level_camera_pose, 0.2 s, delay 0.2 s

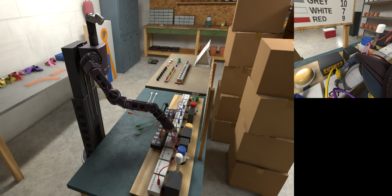R 168 766 918, 53 79 30, 35 11 -93, 18, tips 13 17 104, 12 60 105, 5 36 62, -8 34 55, -18 33 50. Base. Camera 838, -1 50 87, 100 2 0
R542692480553579530535511407018t500500500i500500500m500500500r500500500l500500500 B500500500

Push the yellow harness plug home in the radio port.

R541690479553579530535511407017t500501500r500500499
